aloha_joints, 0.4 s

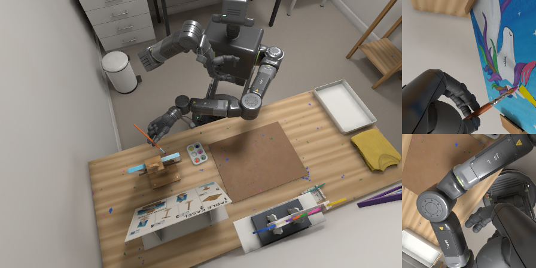R joints 116 15 -51 87 -55 99 -31, 337 72 460, -45 84 -30, 27 -19 -94, 72, tips 15 3 124, 24 90 126, 6 90 125, -10 41 66, -21 40 59. L joints 100 -2 -93 75 2 -58 -49, 686 -138 309, 88 10 47, -41 67 63, 4, tips 15 -36 124, 24 -55 125, 6 -55 125, -10 -43 56, -22 -42 51. Torso joints 199. Base. Camera 955 176 1145, -40 -16 -90, -35 94 -1
[1.751, -0.035, -1.617, 1.304, 0.031, -1.009, -0.855, 0.04, 0.015, -0.036, 0.124, 0.024, -0.055, 0.125, 0.006, -0.055, 0.125, -0.010, -0.043, 0.056, -0.022, -0.042, 0.051, 2.032, 0.259, -0.882, 1.512, -0.967, 1.728, -0.533, 0.75, 0.015, 0.003, 0.124, 0.024, 0.090, 0.126, 0.006, 0.090, 0.125, -0.010, 0.041, 0.066, -0.021, 0.040, 0.059, 0.199, 0.000, 0.000, 0.000]

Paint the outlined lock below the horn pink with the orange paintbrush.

[1.762, -0.020, -1.606, 1.415, 0.090, -1.112, -0.854, 0.00, 0.016, -0.045, 0.122, 0.023, -0.051, 0.124, 0.006, -0.051, 0.123, -0.010, -0.043, 0.056, -0.022, -0.042, 0.050, 2.031, 0.259, -0.882, 1.514, -0.967, 1.727, -0.532, 0.76, 0.015, 0.002, 0.124, 0.024, 0.090, 0.126, 0.006, 0.091, 0.125, -0.010, 0.041, 0.066, -0.021, 0.040, 0.059, 0.199, 0.000, 0.000, 0.000]
